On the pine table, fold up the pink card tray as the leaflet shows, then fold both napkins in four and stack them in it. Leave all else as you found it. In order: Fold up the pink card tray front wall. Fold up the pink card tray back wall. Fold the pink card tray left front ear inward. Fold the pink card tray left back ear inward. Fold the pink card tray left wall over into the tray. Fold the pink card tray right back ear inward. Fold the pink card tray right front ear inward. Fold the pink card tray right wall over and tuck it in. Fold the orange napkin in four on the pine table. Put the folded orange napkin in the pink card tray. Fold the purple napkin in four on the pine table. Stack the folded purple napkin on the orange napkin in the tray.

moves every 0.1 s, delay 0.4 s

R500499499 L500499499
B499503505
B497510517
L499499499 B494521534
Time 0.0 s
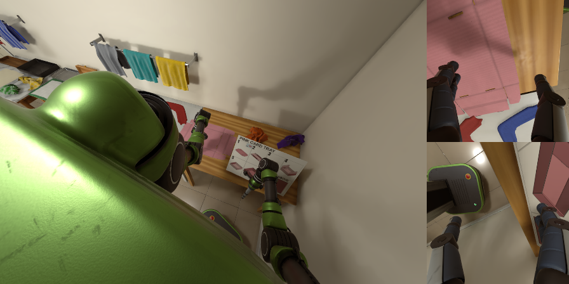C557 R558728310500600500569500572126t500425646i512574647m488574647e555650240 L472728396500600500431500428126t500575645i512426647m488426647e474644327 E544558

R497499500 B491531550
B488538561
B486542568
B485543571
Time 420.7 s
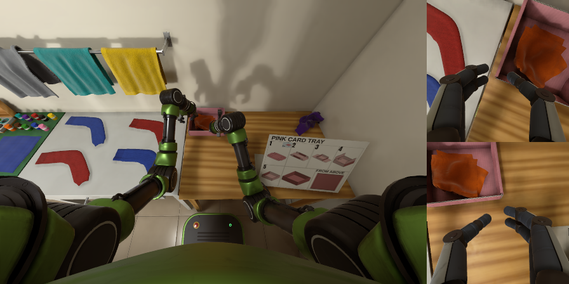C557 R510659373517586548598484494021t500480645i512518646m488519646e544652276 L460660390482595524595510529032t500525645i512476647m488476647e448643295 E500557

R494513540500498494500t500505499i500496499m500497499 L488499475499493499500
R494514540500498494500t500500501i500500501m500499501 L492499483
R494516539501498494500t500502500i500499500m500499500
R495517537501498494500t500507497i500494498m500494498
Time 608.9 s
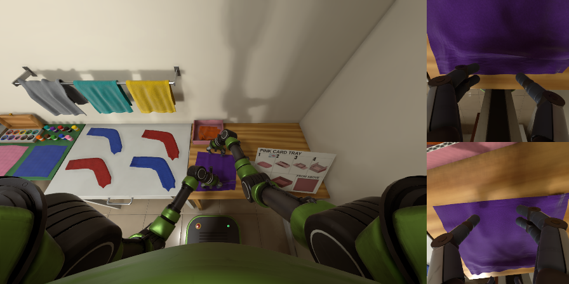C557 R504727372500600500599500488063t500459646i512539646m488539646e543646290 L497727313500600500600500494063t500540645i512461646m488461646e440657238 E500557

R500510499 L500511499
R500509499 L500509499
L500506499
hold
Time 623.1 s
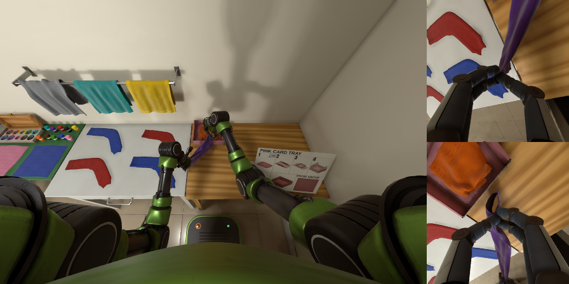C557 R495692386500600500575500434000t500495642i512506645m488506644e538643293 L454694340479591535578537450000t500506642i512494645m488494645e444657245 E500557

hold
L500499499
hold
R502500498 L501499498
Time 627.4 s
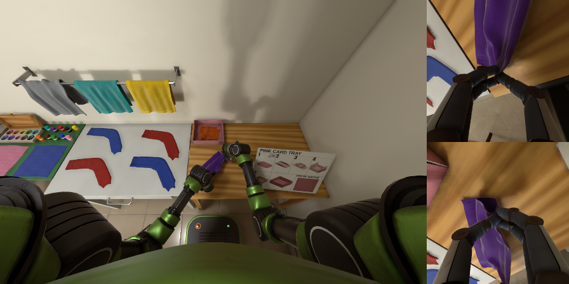C557 R524719360500599511574507433000t500495642i512506645m488506644e553657257 L483721314473592529570540440000t500506642i512494645m488494645e438657237 E500557

R509510491 L509509491500501501500
R509510491501500500500 L509509491
R508510491 L508509492499500501500
R508509492501500500500 L508509492
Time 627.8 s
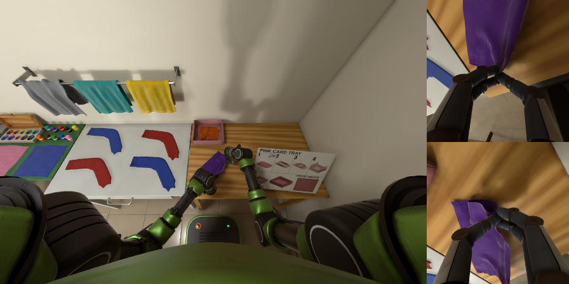C557 R526722357500599512574508433000t500495642i512506645m488506644e553657254 L485724312472592529569540439000t500506642i512494645m488494645e438657237 E500557

R507508493501500501500 L508508493500500502500
R507508493 L507508493
R507507493 L507507493
R506507493501500500500 L506507494500499501500
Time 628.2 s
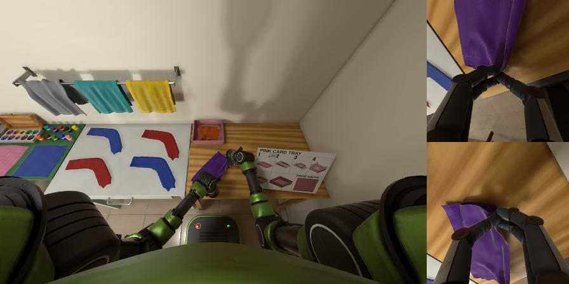C557 R530726354500599514574509433000t500495642i512506645m488506644e554657250 L489727309471591529568541439000t500506642i512494645m488494645e438657239 E500557

R505505495501500500500 L505505495
L503503496
hold
hold
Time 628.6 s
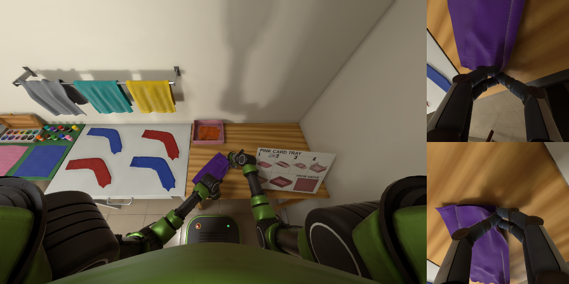C557 R532729352499599514574510433000t500495642i512506645m488506644e554657248 L491730307469591529567542439000t500506642i512494645m488494645e438657240 E500557

hold
hold
hold
hold
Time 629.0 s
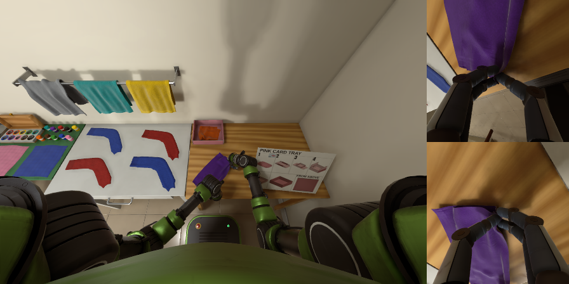C557 R533730351499599515574510433000t500495642i512506645m488506644e554657248 L492731306469591528567542439000t500506642i512494645m488494645e438657240 E500557

R499499499
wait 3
R501500497500500498500t500513494 L501500498499500499500
R503500496499500496500t500508496i500493497m500493497 L503501497498500498500t500492496i500508496m500508496
R505501494t500496501i500504500m500504500 L505501495498500497500t500504501i500497500m500497500
R506501493t500490503i500507502m500508502 L506501494t500509503i500492501m500492501
R507500492t500479504i500517502m500518502 L507500492t500519504i500482502m500483502
R508499492t500488503i500509502m500509502 L508499492t500511503i500490502m500490502
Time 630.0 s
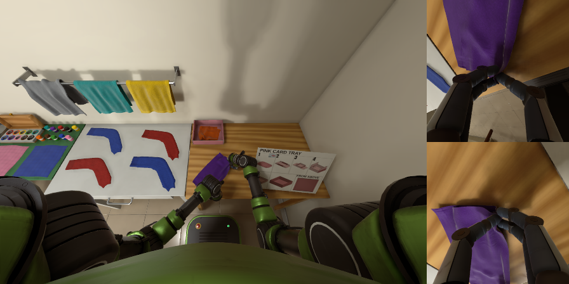C557 R533730351501599515574509433000t500496642i512507645m488506645e554657247 L492731306469591527568541439000t500506642i512494645m488494645e438657240 E500557

R508497492t500487501i500512501m500512501 L508497491t500513501i500488501m500488501
R508495492t500497500i500504500m500503500 L509495492t500504500i500497500m500496500
R508491491t500492500i500509500m500509500 L509491492t500508500i500492500m500492500
R508489491i500506500m500506500 L508489492
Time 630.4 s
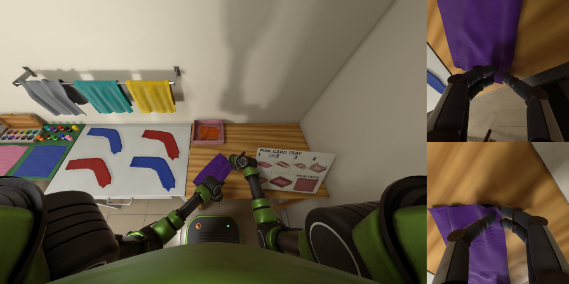C557 R535730349503599514574507433016t500483645i512516646m488516646e555657246 L494731304471592526568539438017t500517645i512483646m488484646e438657240 E500557

R506491493 L505491494
hold
L501498498
hold
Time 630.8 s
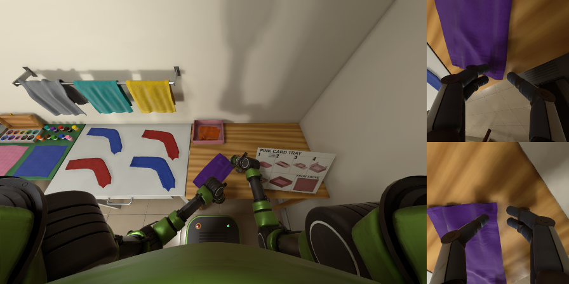C557 R538728346503599514574507433035t500473646i512526647m488526647e555657242 L497729301471592527568539438036t500527646i512475647m488474647e438657241 E500557

hold
hold
R498494499500498499500 L497494500499498499500t500501500i500499500
R497488498499496498500t500499500i500501500m500501500 L494489501498496498500m500499500
R495483498499494497500 L492484503497494496500
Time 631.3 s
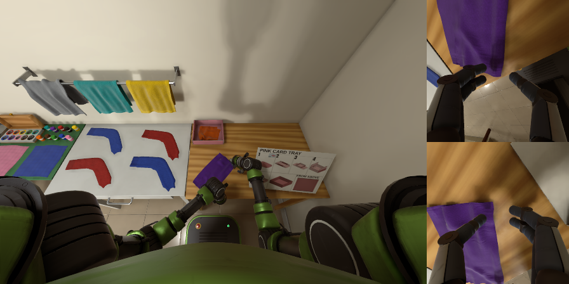C557 R539727346503599514574507433039t500471646i512528647m488528647e555657241 L498728301471592526568539438039t500529646i512472647m488472647e438657241 E500557

R494481497498492496500i500502500m500502500 L491482504496493496500t500501500i500499500m500498500
R494482497498491496500t500499500i500501500m500501500 L490482505496491495500m500499500
R494484497498491496500t500499500i500501500m500501500 L489483505496490495500t500501500i500499500m500499500
R493488496499490496500 L489486506497489495500i500499500
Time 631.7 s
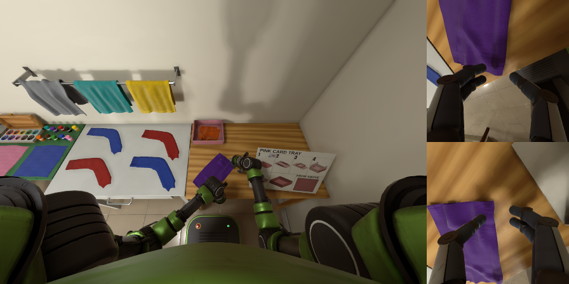C557 R538725345504599513576506435040t500471646i512528647m488528647e555657241 L497726301472593524571537440041t500530646i512472647m488472647e437657240 E500557

R493490495500488497500t500499500i500501500m500501500 L489489508497488496500t500501500i500499500m500499500
R492492493500487498500t500499500 L489492510497487496500t500501500i500499500
R493494492500486499500t500499500i500502500m500501500 L488492512497486496500t500501500i500499500m500499500
R493494491500485499500t500499500i500501500m500501500 L487493513498485495500t500501500i500499500m500499500
